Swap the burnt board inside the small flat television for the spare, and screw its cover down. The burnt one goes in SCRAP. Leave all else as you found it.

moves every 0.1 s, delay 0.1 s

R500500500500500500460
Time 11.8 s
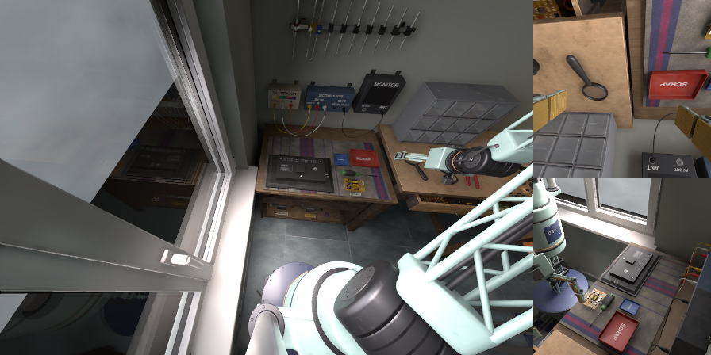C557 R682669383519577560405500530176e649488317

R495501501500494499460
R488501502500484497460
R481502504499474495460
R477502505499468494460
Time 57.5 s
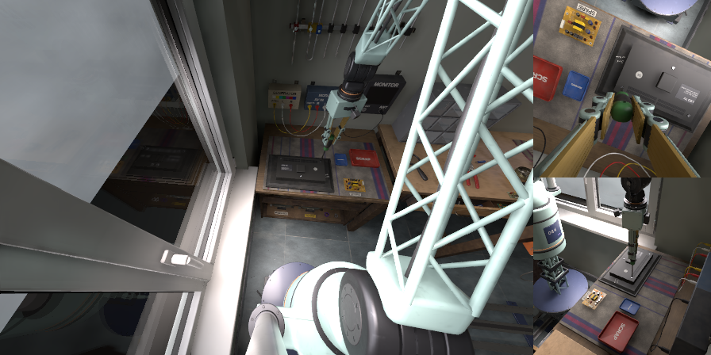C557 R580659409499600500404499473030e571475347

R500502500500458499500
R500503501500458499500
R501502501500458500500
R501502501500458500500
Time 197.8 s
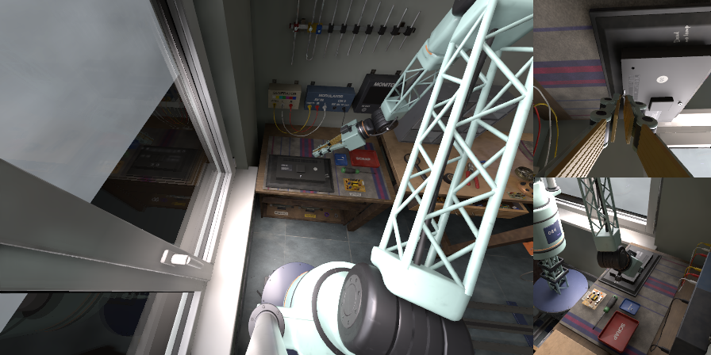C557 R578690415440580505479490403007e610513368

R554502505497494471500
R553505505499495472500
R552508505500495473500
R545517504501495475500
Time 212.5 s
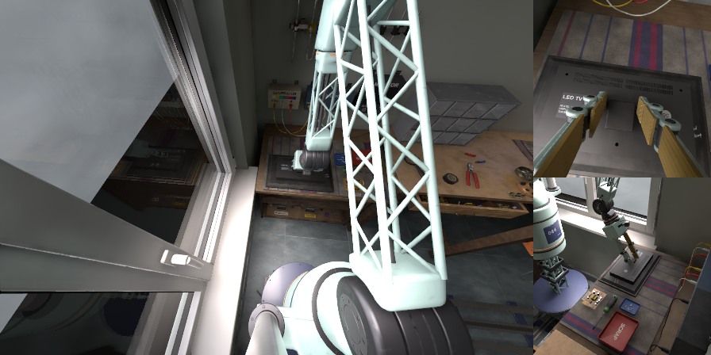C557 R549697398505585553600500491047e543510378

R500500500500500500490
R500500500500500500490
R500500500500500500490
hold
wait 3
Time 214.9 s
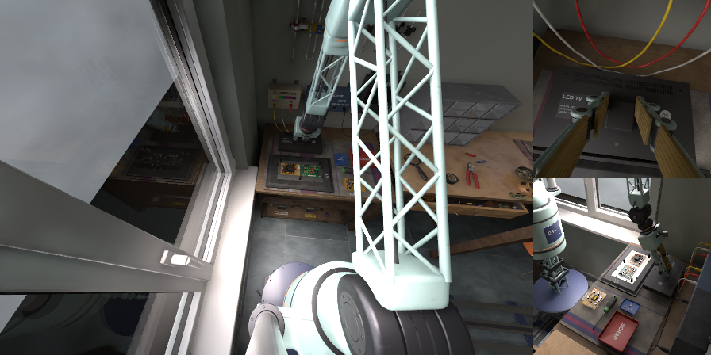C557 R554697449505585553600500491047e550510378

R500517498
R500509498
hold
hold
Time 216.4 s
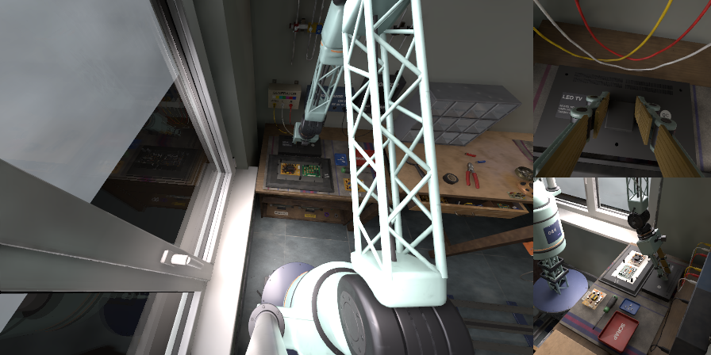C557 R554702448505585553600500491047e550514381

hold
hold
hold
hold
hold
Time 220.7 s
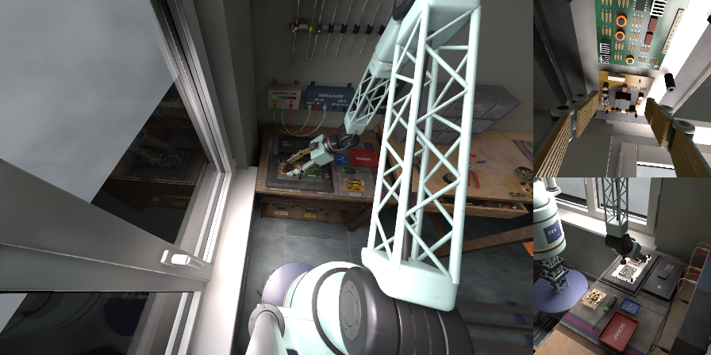C557 R537704400436577506491500400079e587521381

hold
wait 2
R500494500
R501486500
R505476501500503500500
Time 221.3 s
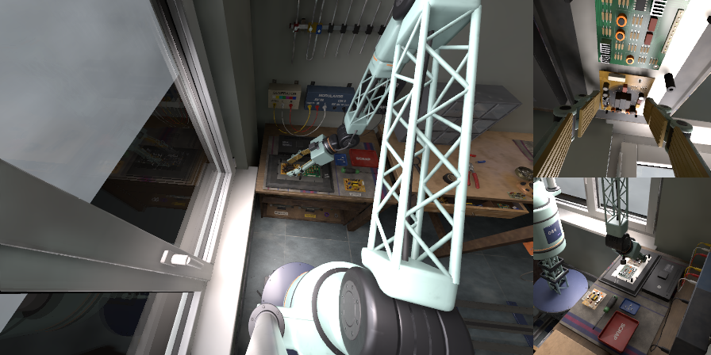C557 R537702399436577506491500400078e587519379

R512470503500506501500
R527471505499513501500
R541478508499520502500
R549488509499523502500
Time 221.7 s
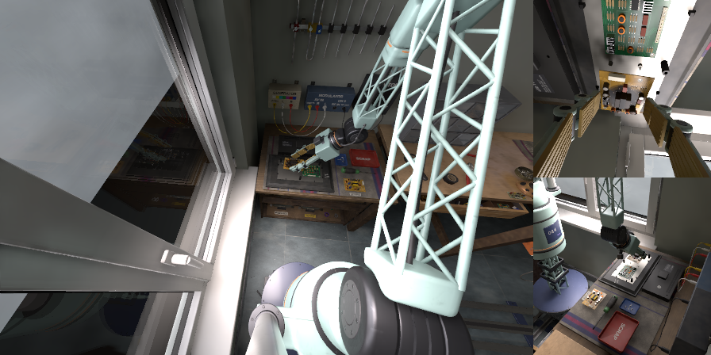C557 R545690401438577515476500403078e595508371

R551496511499523501500
R551501511498522500500
R552502511498522500500
R553502511499522499500
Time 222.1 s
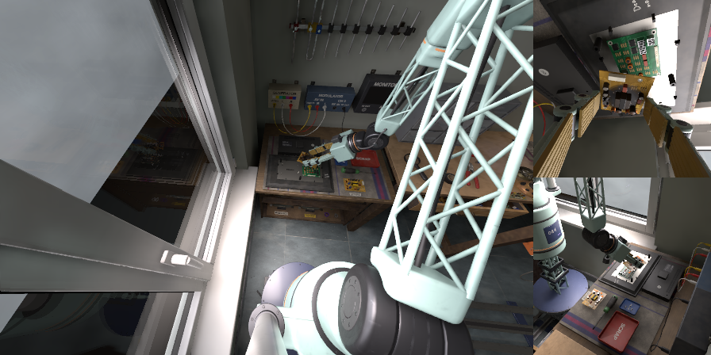C557 R567689406444576533446496416078e610507365

R553502511499521499500
R552501510500521498500
R552501510500521498500
R552502510500520498500
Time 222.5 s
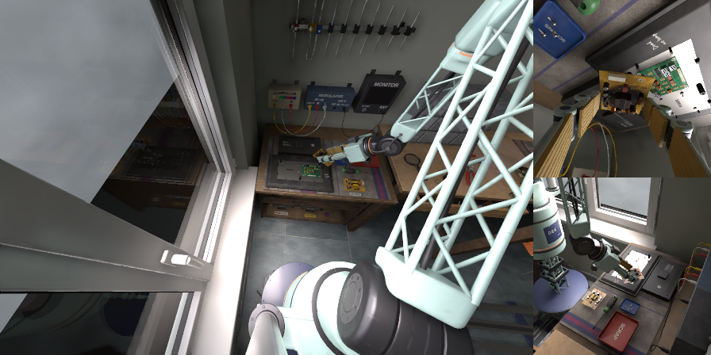C557 R589689410456576548423495437078e621507359

R552502511500519498500
R552502511500519497500
R552501511501519497500
R552501511501519497500
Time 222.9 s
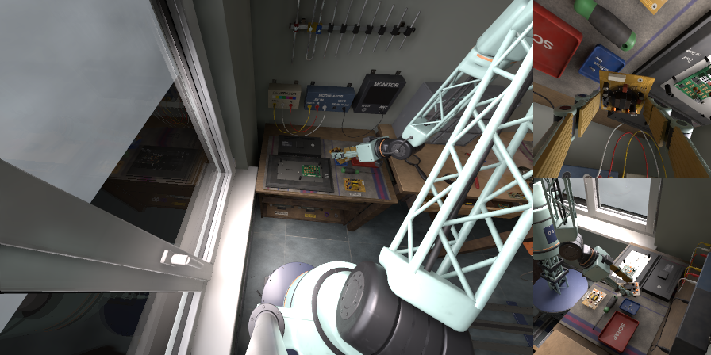C557 R612690415472577558408496460078e629508355

R552501511501519497500
R552502512501519497500
R551504512502518497500
R547513510501518497500
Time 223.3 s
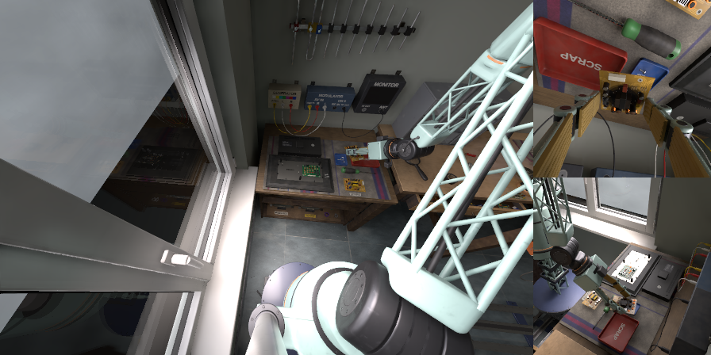C557 R634691419489576564401498486078e635510352

R541520509500517498500
R528523507499513498500
R517520504499509498500
R507511502
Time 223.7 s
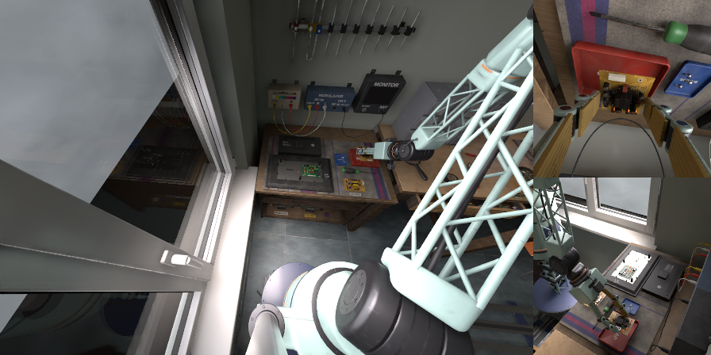C557 R650698422503576564400499506078e638518356

R501504501500502499500
hold
hold
hold
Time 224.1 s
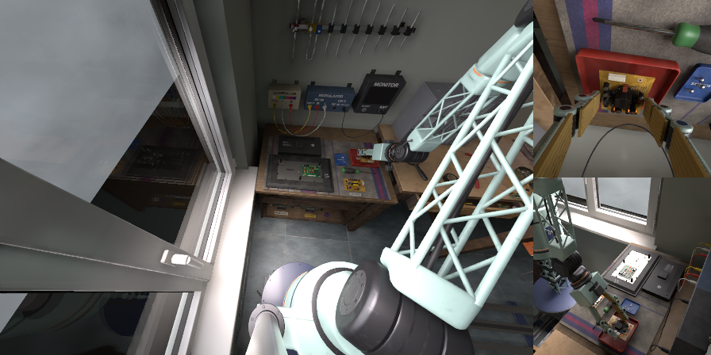C557 R651700423506576564400500509078e637519357

hold
R500508500
R501516500
R501520500
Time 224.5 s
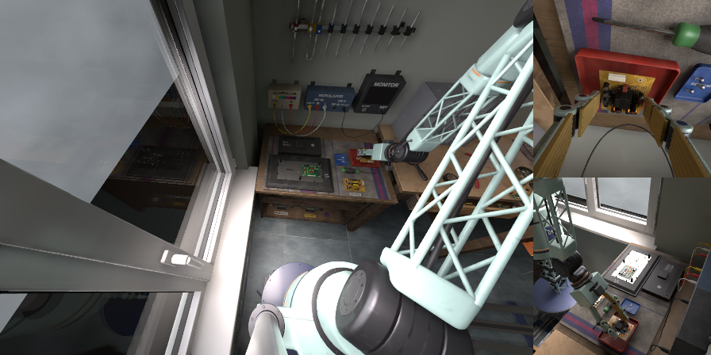C557 R651701423506577564400500509078e638519357

R500517500
R500509500
hold
hold
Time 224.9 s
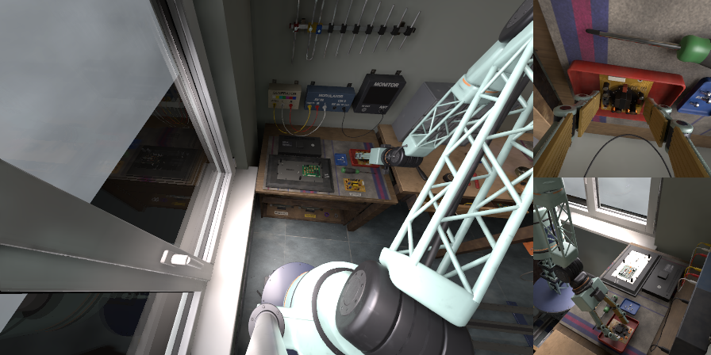C557 R651708423506576564400500509078e640526360

hold
R500500500500500500511
hold
hold
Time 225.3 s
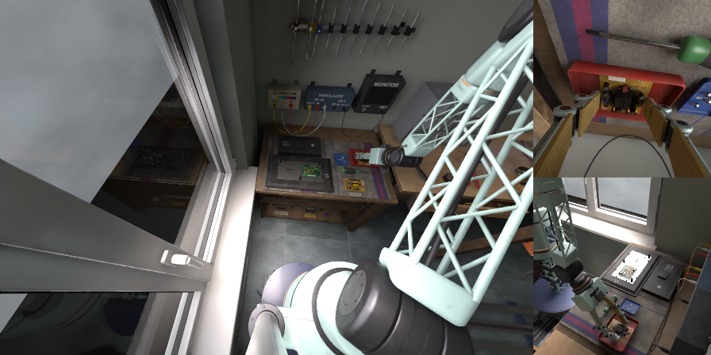C557 R651708423506576564400500509086e640526360

hold
hold
hold
R500488500
R499476499500499500500
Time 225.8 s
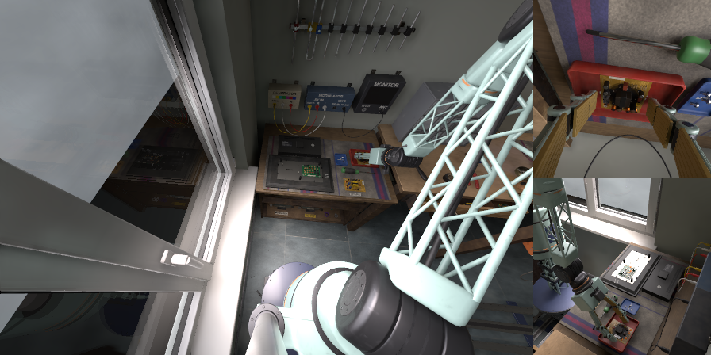C557 R651707422506576564400500509090e639525359

R496469492501493500500
R493470485502485501500
R490476478503479502500
R487483474503476503500
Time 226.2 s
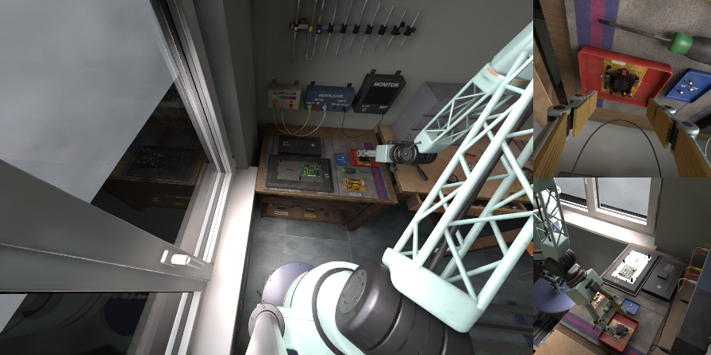C557 R648694417495575566400501491090e643514350

R485493470503474503500
R484497467503473503500
R483500466502472503500
R483500467501471503500
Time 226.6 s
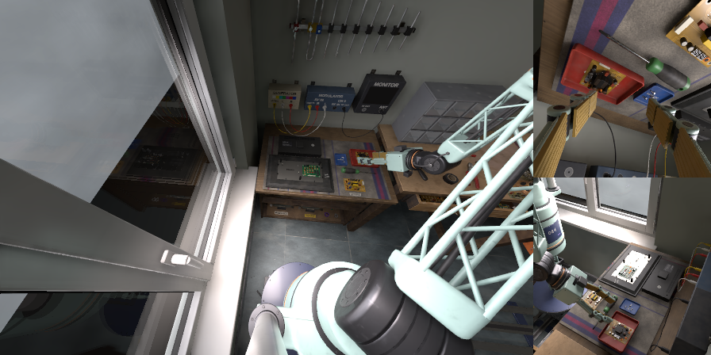C557 R641692404469572562410500456090e654514339

R483500467501470502500
R484500467501469500500
R484501467500468499500
R485502467499467498500
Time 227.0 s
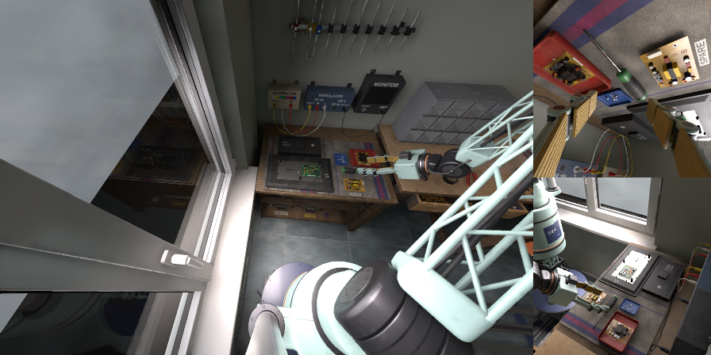C557 R634691390447572545438502422090e660516335

R485505468497466498500
R485508470496466497500
R489510476496471497500
R492508482497478497500
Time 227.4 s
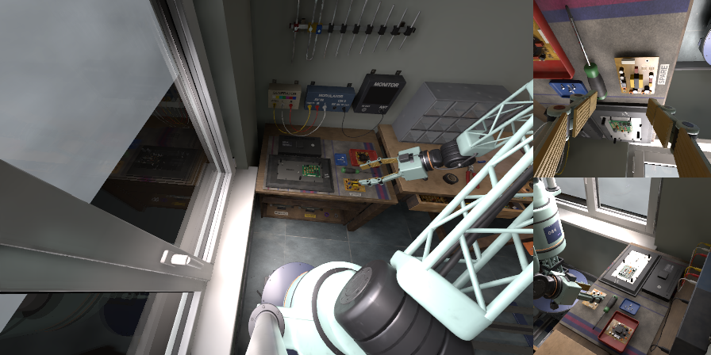C557 R629694378436575516478502402090e657518339

R496505490497487498500
hold
hold
hold
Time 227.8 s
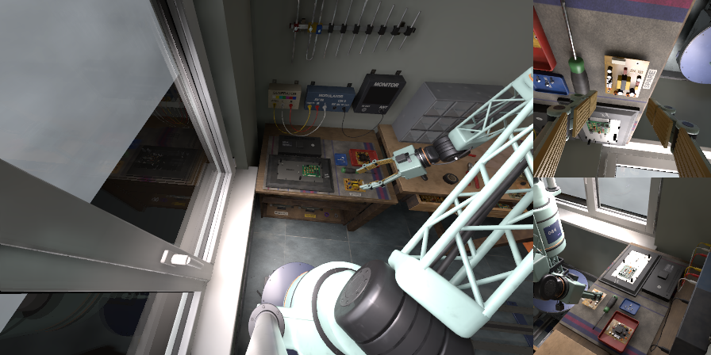C557 R628695375436577507489500401090e655519342

R496511500500499500500
R493521501
R493525502
R495522501
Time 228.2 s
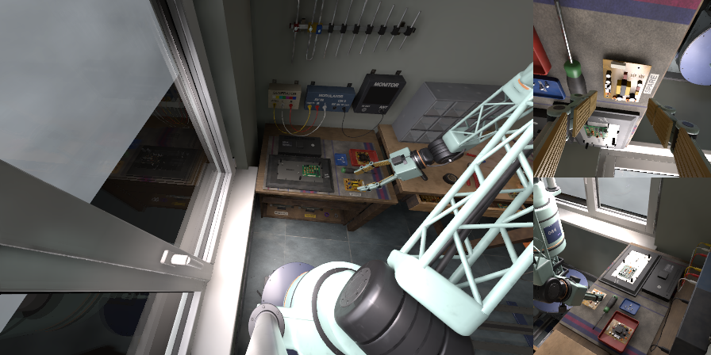C557 R626702376436576506491500400090e656525345

R497519500
R498516500
R500508500
R500503500
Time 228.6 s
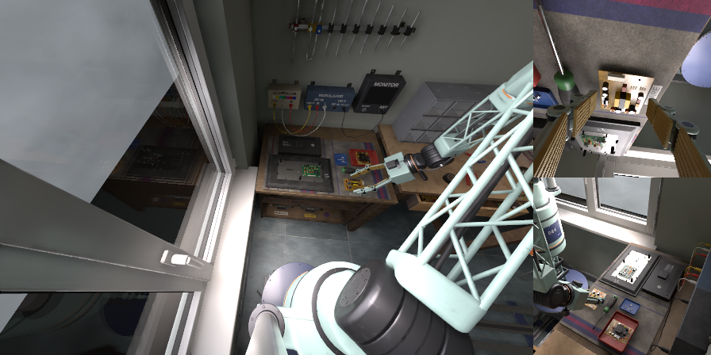C557 R625709376436576506490500400090e658530348

hold
R500500500500500500478
hold
hold
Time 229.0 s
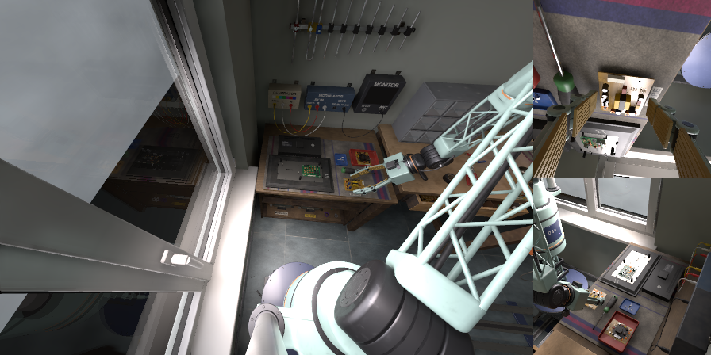C557 R625709376436576506490500400085e658530348

hold
hold
hold
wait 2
R499486500
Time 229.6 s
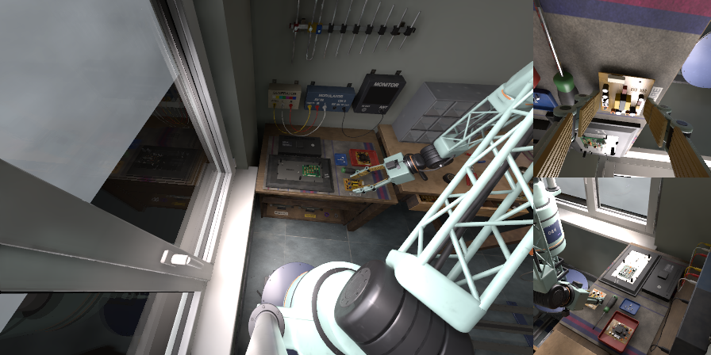C557 R625709376436576506490500400078e658530348

R497471501
R489460503501502499500
R478459507501503500500
R463470510501502502500
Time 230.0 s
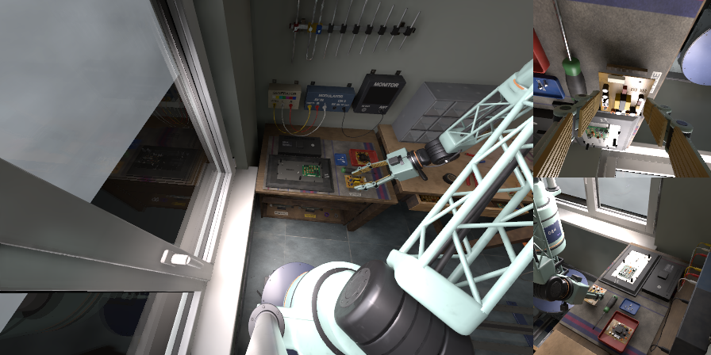C557 R622697377437577509488501401078e650516344

R452485513500501503500
R446497515
R445500515500500503500
R445501515500500503500
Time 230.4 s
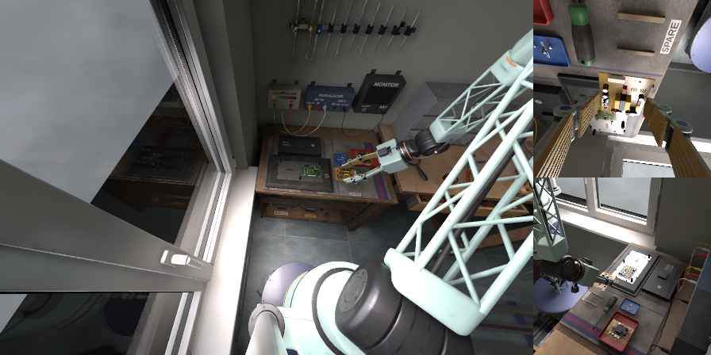C557 R601690382436577509487501401078e636511353

R445501515
R445502515500499502500
R445502515
R445502515501499501500
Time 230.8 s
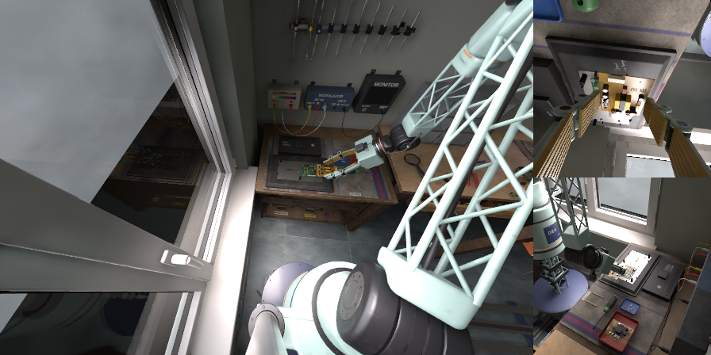C557 R578691388435576508488500401078e619511363

R445502515501498501500
R445502515501498500500
R445504515501498500500
R449511514
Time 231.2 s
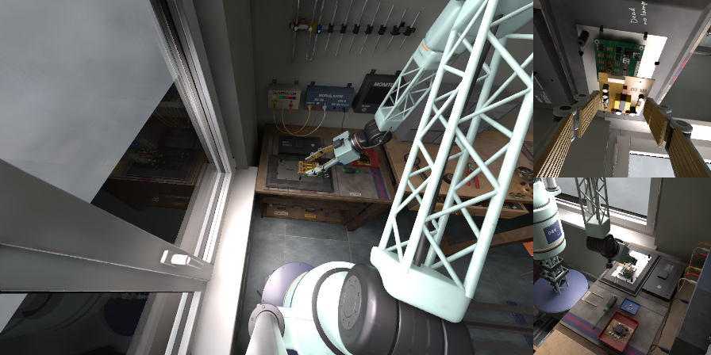C557 R554692395436576506491500400078e599511371

R456519513501500500500
R468523509
R482521505500502501500
R493514503
